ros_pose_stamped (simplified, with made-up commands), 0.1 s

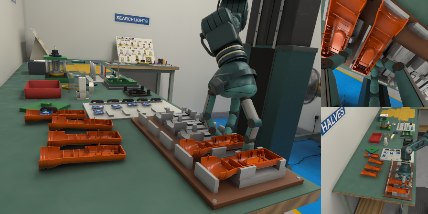R 226 243 40, -1 0 -100, 8 -100 0, 45, tips 0 -68 151, 11 6 152, -10 6 152. Base. Camera 537 634 225, -35 -90 -27, -94 34 8
pose: {position: {x: 0.2261, y: 0.2429, z: 0.0396}, orientation: {x: -0.999, y: -0.042, z: 0.004, w: 0.000}}
gripper: {position: 0.0449}
thumb: {thumb_x: 0.0000, thumb_y: -0.0682, thumb_z: 0.1510}
index: {index_x: 0.0106, index_y: 0.0061, index_z: 0.1520}
middle: {middle_x: -0.0102, middle_y: 0.0059, middle_z: 0.1519}
base: {forward: 0.0000, left: 0.0000, turn_left: 0.000}

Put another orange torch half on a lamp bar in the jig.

pose: {position: {x: 0.2259, y: 0.2442, z: 0.0398}, orientation: {x: -0.999, y: -0.042, z: 0.004, w: 0.001}}
gripper: {position: 0.0406}
thumb: {thumb_x: 0.0000, thumb_y: -0.0581, thumb_z: 0.1526}
index: {index_x: 0.0107, index_y: 0.0066, index_z: 0.1520}
middle: {middle_x: -0.0108, middle_y: 0.0056, middle_z: 0.1520}
